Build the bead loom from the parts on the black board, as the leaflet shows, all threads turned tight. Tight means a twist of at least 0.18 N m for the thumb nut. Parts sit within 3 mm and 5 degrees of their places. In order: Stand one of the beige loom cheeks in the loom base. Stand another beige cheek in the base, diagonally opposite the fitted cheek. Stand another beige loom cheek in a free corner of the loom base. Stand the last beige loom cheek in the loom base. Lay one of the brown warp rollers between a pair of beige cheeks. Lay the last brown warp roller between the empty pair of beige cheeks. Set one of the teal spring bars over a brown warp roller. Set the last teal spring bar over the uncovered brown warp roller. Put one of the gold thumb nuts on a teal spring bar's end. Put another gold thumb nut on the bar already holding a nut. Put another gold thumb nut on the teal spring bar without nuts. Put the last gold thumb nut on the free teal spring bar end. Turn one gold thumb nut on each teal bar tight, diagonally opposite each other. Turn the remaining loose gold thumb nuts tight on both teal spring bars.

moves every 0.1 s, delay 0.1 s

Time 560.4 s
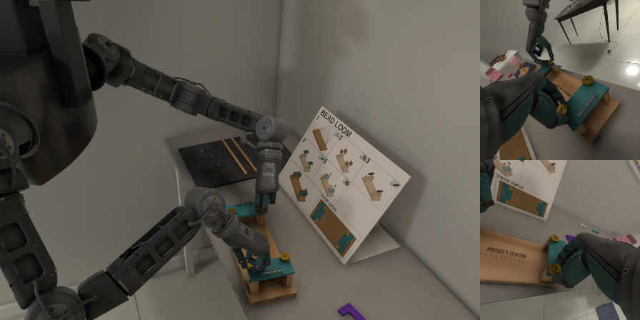C534 R507693420500600499599500488013t515530624i522563625m505554623r490544555e417662363 L517691476500600500509500600018t515472624i524438625m506439625r490457556e457647560

R500499504501503500500t510529488
R500499504501504500500
R501500504501504500500
R501499504500504500500
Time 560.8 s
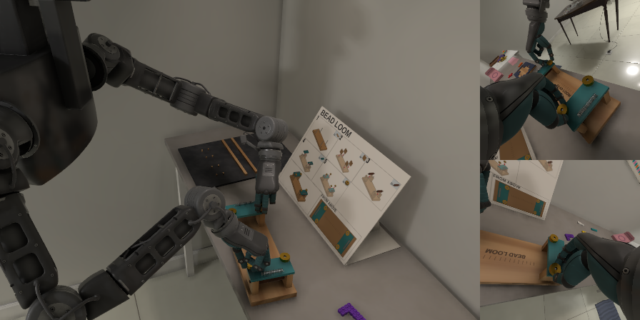C534 R507692420500600500599500484013t513530624i522563625m505554623r490544555e417663364 L517691476500600500509500600018t515472624i524438625m506439625r490457556e457647560

R500499503500504500500
R500499503500504500500e503499502 Lm500504499
R500499503501503500500
hold
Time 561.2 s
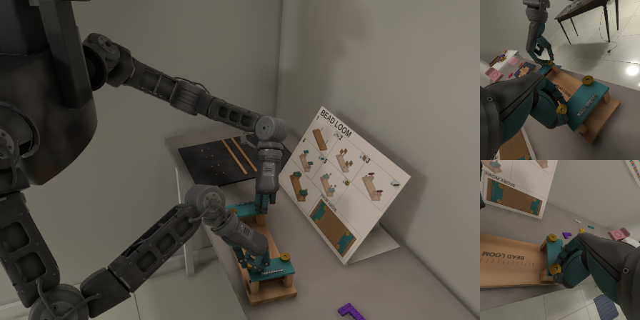C534 R507692420500600499598500478013t513531624i522563625m505555623r490544555e417663365 L517691476500600500509500600018t515472624i524438625m506439625r490457556e457647560

hold
R501499503500497500500t512526490i499483494m500499500
R501499504500493500500t512521493i500486496m500502502
R501499504500491500500t512517494i499487496m501504502
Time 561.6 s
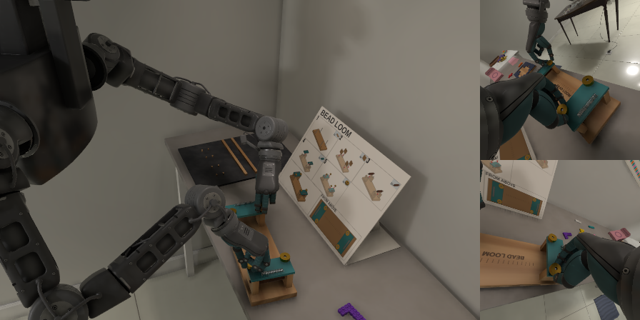C534 R507692420500600499598500480013t513531624i523563625m505555623r490544555e417663365 L517691476500600500509500600018t515472624i524438625m506439626r490457556e457647560

R500499504501491500500t510514496i499488496
R500500504501494500500t508511497i498489496m500498498
R500500504t506510497i499490497m500497498
Rt505510498m500498499
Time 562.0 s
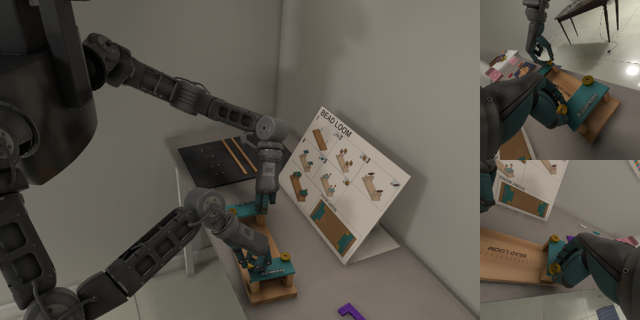C534 R508692420501600499599499490015t515530624i523563626m506557624r490544555e417662362 L517691476500600500509500600018t515472624i524438625m506440625r490457556e457647560

Rm500501500
Rt504507498i499493498 Lt501489497i499506498m500503499
Rt502503499i500498499m500499500 Lt500496499i500502499m500501499
Rt500499500i500501500m500501500 Lt500501500i500499500m500499500
Rt501497500i500503500m500503500 Lt500503500i500496500m500496500
Rt501495500i500505500m500505500 Lt500504500i500494500m500494500
Rt501494500i500507500m500512501r500498504 Lt500505500i500493500m500490500r500502504
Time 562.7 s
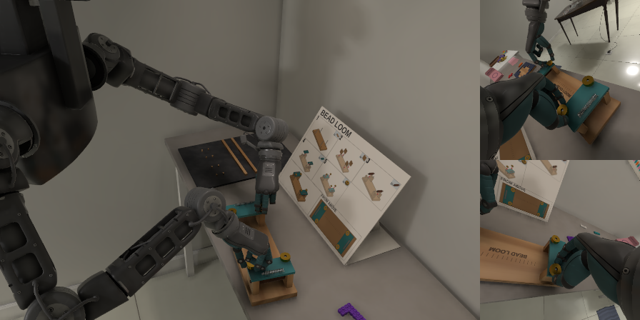C534 R508692421500600500600500490021t514527624i523566626m506559624r490544555e417662363 L517691475500600500509500600024t515475624i524436625m506437625r490457556e457647560

Ri500504500m500513501r500499505 Lt500503500m500493500r500501505
Rt500499500r500499505 Lt500499500r500501505
Rt500501500m500503501r500499506 Lt500498500r500501505
Rm500499501 Lm501500500r500501504
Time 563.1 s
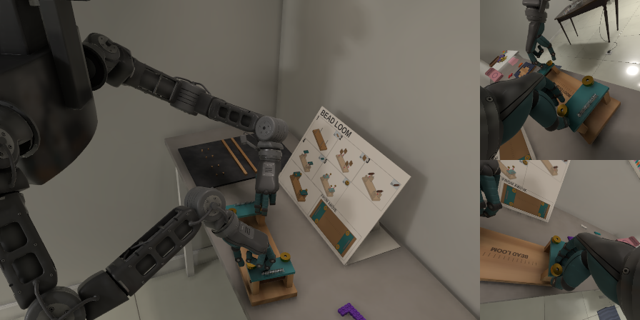C534 R508692421500600500600500490034t515522624i523571626m506572625r490542561e417662363 L517691475500600500509500600033t515477624i524430625m506429625r490458562e457647560

R500500500500499501500r500499504 Lr500501504
Rr500499502
R500500500500500500500r500499502
R500500500
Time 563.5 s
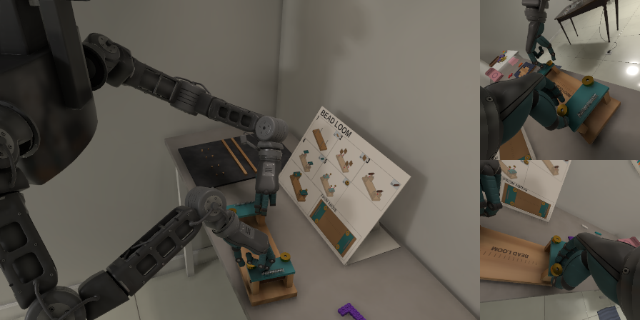C534 R508692421500600500600500491032t515523624i523571626m506571626r490540566e417661363 L517691475500600500509500600032t515477624i524430625m507429625r490459566e457647560

hold
Rt500505500i500494500m500494500 Lt500495500i500504500m500505500
R501500501 L500500501
R501500503i500494500m500494500 Li500504500m500505500
R501500503t500504500i500494500m500494500 Lt500501500i500504500m500505500
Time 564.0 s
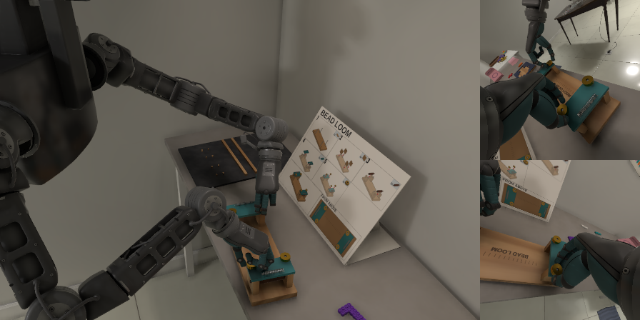C534 R508692422500600500600500491023t515527624i524565626m506565626r490540566e417662363 L517691476500600500509500600024t515473624i524434625m507434625r490459566e457647560

Rt500499500i500494500m500494500 Li500504500m500505500
Ri500494500m500499500 Li500504500m500506500
Rt501505499i500498499m500498499 Li500504500m500501500
Rt501512497i499497498m500496497r500500498 Li500502500
Rt501516496i499495497m500494497r500500497 Lt501494499i499501499m499503498
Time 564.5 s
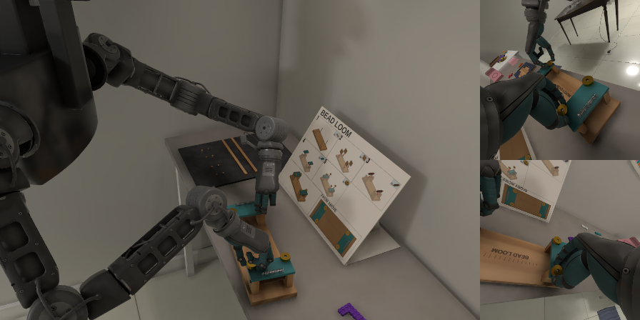C534 R508692422500600500600500491021t515526625i524561626m506562626r490540566e418662363 L517691475500600500509500600022t515475624i524438625m507438626r490459566e457647560

Rt501512497i499495498m500495498 Lt501489498i499503499m499506498r500500497
Rr500500497 L500500501t501491498
Ri499494499m500494498r500500497 Lt501492498i499504499r500500497
Lt500492498i499505499m500506498r500500497
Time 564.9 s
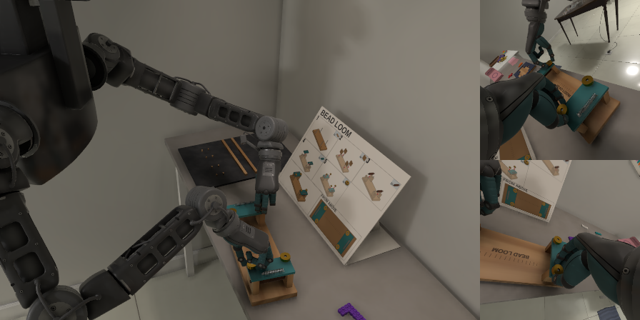C534 R508692422500600500600500491019t515528624i524562625m506562625r490540563e417662363 L517691476500600500509500600020t515473624i524438625m506439626r490459564e457647560

Rt501512497r500500497 Lt500496499i500502499m500503499r500500499
Ri499494498 Lt500500501i501500500m500499500r500500501
Rt501513497r500501497 Lt500502500i500497500m500498500r500500502
Lt500503500i500496500m500497500
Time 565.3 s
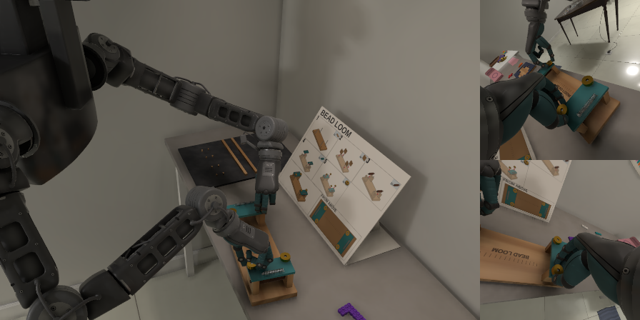C534 R508692422500600500600500491019t515528624i524562626m506562626r490540559e417662363 L517691476500600500509500600020t515473624i524437625m506438626r490459562e457647560

Ri499494498r500501498
Rr500501498 Lt500501500
Rt502514496i499493498m500493497 Lt500499500i500498500m500496500r500500501
Lr500500502
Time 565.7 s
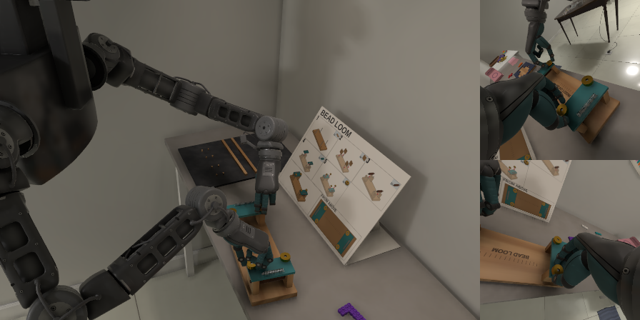C534 R508692422500600500600500491019t515528624i524561626m506562626r490542556e417662363 L517691476500600500509500600027t515476624i524433625m506435626r490459563e457647560

Rr500501499
Rt501515496
Rm499493497 Lr500501501
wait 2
Lt500495500i500505500m500506499
hold
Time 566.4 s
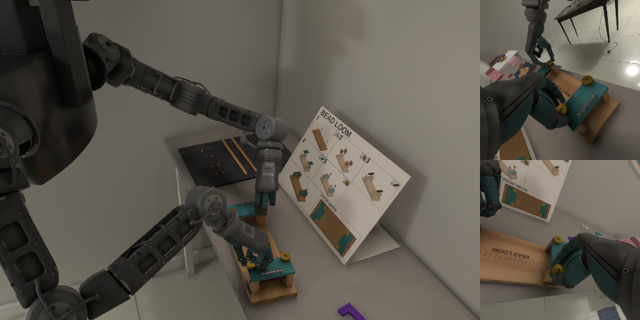C534 R508692422500600500600500491018t515528624i524561626m506562625r490543555e417662363 L517691476500600500509500600028t515475624i524432625m506432626r490460566e457647560

Lt500495500m500506500
Lt500501500i500505500m500505500
Lt500497499i499501499m500501499
Lt501491498i499503499m500502498r500499499
Lt502484496i499504498m500504497r500500497
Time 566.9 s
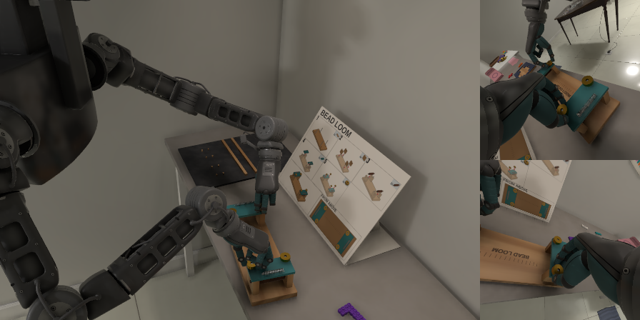C534 R508692422500600500600500491018t515528624i524561626m506562625r490543555e417662363 L517691476500600500509500600021t515473624i524437625m506437625r490460566e457647560

Lt502484496i499506499m500506498
Lt501485496i499507498r500500497
Lr500500497
hold
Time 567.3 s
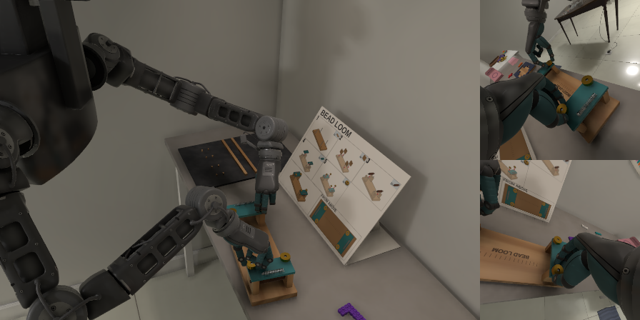C534 R508692422500600500600500491018t515528624i524561626m506562625r490543555e417662363 L517691476500600500509500600019t515471624i524437625m506438625r490460562e457647560

Lr500500497
hold
Lr500499497
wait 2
L499500500500501499500t502478493i498510497m500509496r500499499
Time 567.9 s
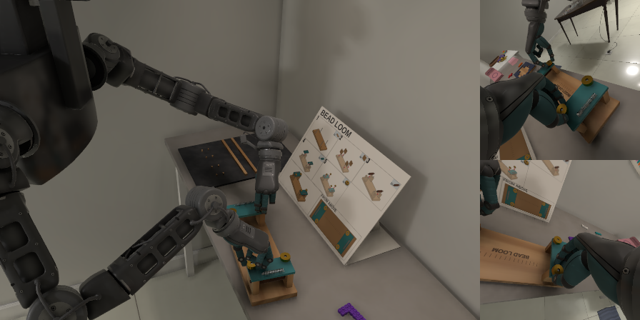C534 R508692422500600500600500491018t515528624i524561626m506562625r490543555e417662363 L517691476500600500509500600019t515471624i524438625m506438625r490459558e457647560

L499500500500503499500t503471489i498513496m499513494
L500500500500504500500r500499499
L500500499500504501500t503470488i498514495m499514494r500499499
Rt503515496i498492497 L500500499500504500500
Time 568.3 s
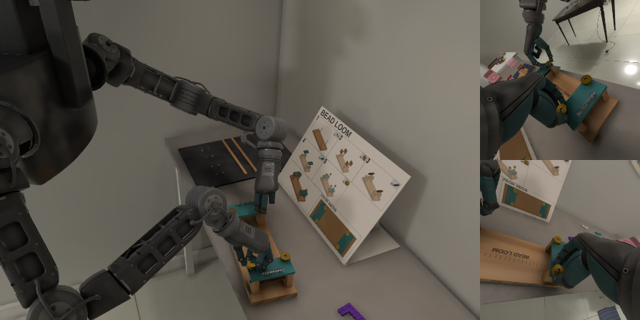C534 R508692422500600500600500491018t515528624i524561626m506562625r490543555e417662363 L517691476500600500513500599017t515470624i524438625m505439625r490458557e457647559

L499500499500504500500
L499500500500504500500
L499500500500504500500
L500500500500504500500
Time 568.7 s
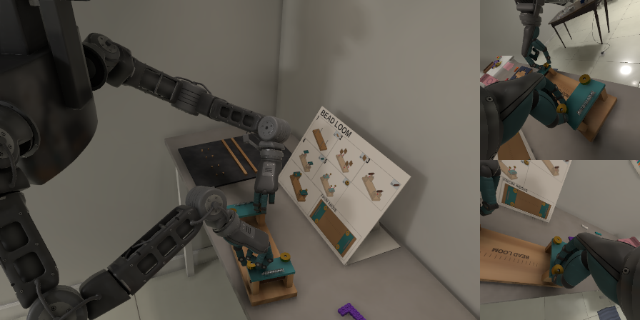C534 R508692422500600500600500491018t515528624i523561625m506562625r490543555e417662363 L517691476500600500518500598017t516470624i524438625m505439625r490457556e458646559

L500500499500504500500
L500500499500504500500
L499500500500504500500
L499500500500504500500t500470488m501512494
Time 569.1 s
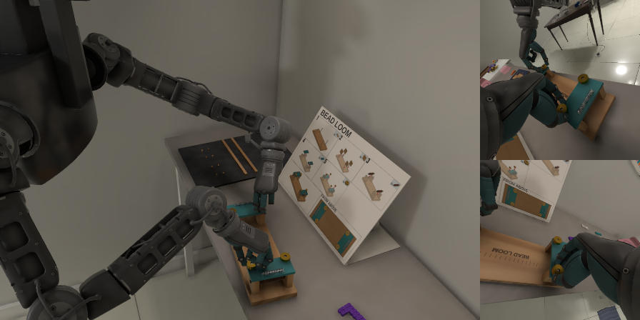C534 R508692422500600500600500491018t515528624i523561625m506562625r490543555e417662363 L517691476500600500524500597017t517470624i524438625m505439625r490457556e459646557

L500500500500504500500
hold
hold
L499500500500502500500t498471488
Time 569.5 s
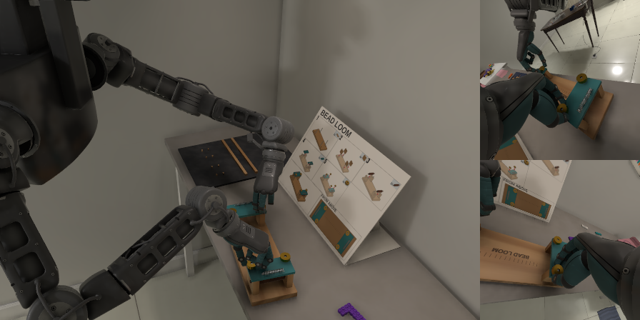C534 R508692422500600500600500491018t515528624i523561625m506562625r490543555e417662363 L517691476500600500527500596017t517470624i524438625m506439625r490457556e459646557

L499500500500503500500
L499500500500504500500
L499500500501504501500
L499500500501504501500
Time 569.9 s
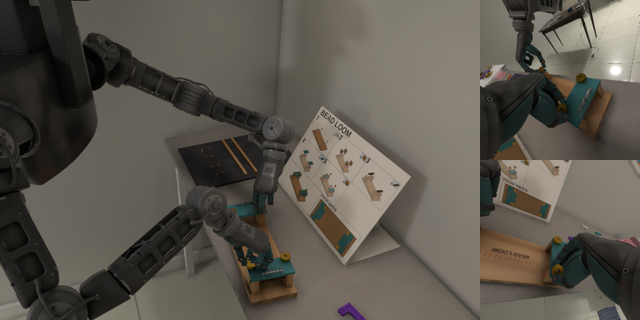C534 R508692422500600500600500491018t515528624i523561625m506562625r490543555e417662363 L517691476501600500530500595017t517470624i524438625m506439625r490457556e460646556

L499500500500504500500
L499500500500505500500
L499500500500505500500t496471488m499512495
hold
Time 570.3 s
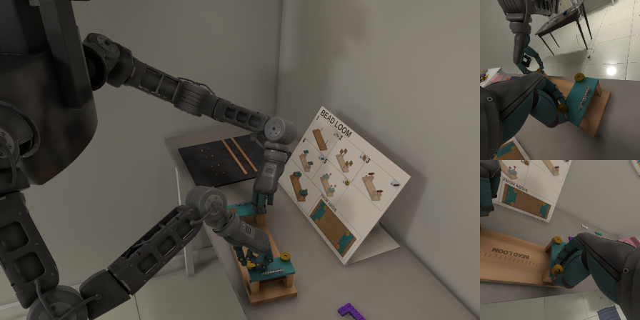C534 R508692422500600500600500491018t515528624i523561625m506562625r490543555e417662363 L517691476500600500536500593017t518470624i524437625m506439624r490457556e461645554

hold
Rt501515496i499493498m500494498
Lt494471489
hold
L499499500500502500500
L499500500500504500500
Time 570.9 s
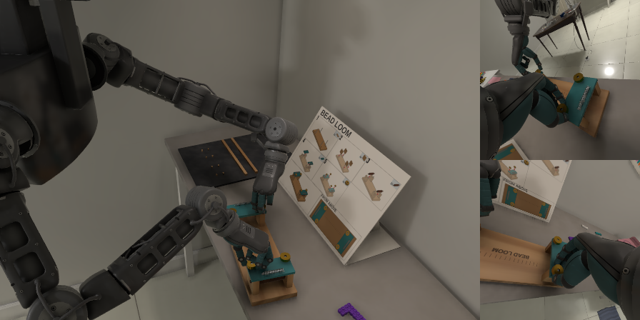C534 R508692422500600500600500491019t515528624i524561625m506562626r490543555e417662363 L517691476500600500537500593017t517470624i524438625m505439625r490457556e461645554

L499500500500505500500
L499500501500505500500
L499500501500504500500
L499500501500504500500t503473489i497516494
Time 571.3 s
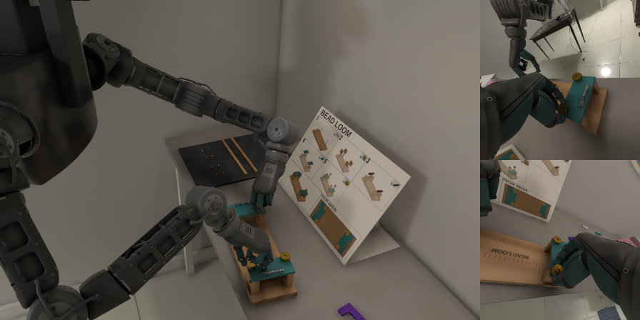C534 R508692422500600500600500491019t515528624i524561625m506562626r490543555e417662363 L516691476500600500543500590014t508468623i524437625m505441624r490457556e462645553

Lt507475490
hold
Lt510478492i497517494m500508496
Lt512478492
Lt512481493i497514495m500507496
L499499502501496500500t512485495i497511496m500504497
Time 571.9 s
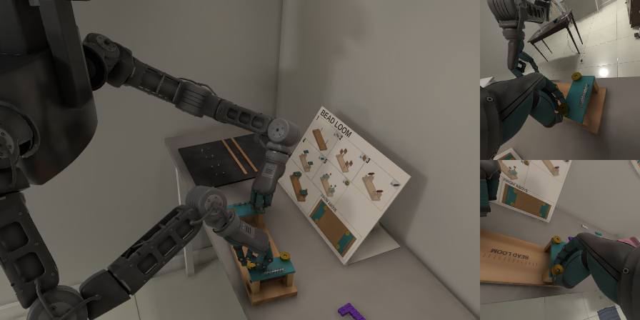C534 R508692422500600500600500491019t515528624i524562625m506562626r490543555e417662363 L516691476500600500545500589010t506465622i525437625m506443624r490457556e462645552

L499499502501493500500t512488497i497510497m500502499
L500499502500491500500t512491498i497510497m501500500
L501500501500490500500t510493498i498510497m501498501e496499510
Lt508496499i498510497m500499500
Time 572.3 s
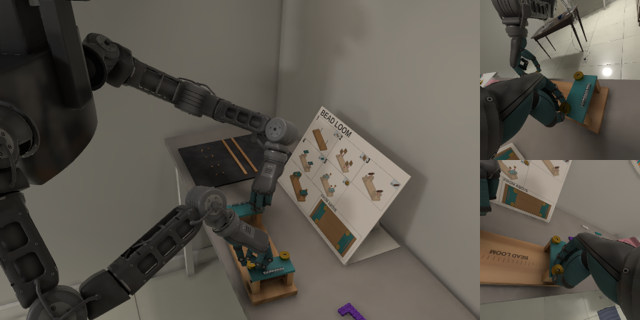C534 R508692422500600500600500491019t514528624i524561625m506562626r490543555e417662363 L516691476500600500538500592010t510465623i524435626m506444623r490457556e461645554

Lt508496499i498509497
L500500502500499500500t508497500
Lm500499501
Lt506497500i499507499
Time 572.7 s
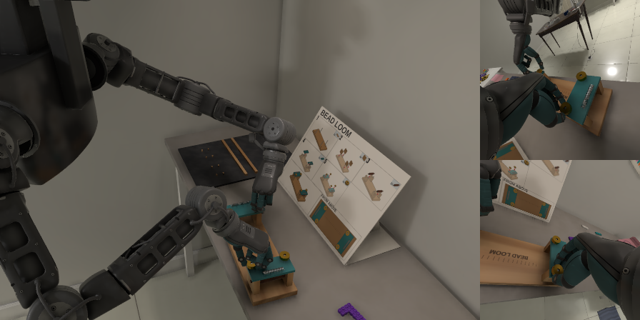C534 R508692422500600500600500491019t514528624i524561625m506562626r490543555e417662363 L516691475500600500533500594012t511467623i524436625m506443623r490457556e461645556

Lt502499500i500502500m500499500
Lt500501500i500499500
Lt500503499i500497499m500497499
Rt503515496m500493497 Lt501505500i500495499m500495500
Lt503511500i500492499m500489501r500502504
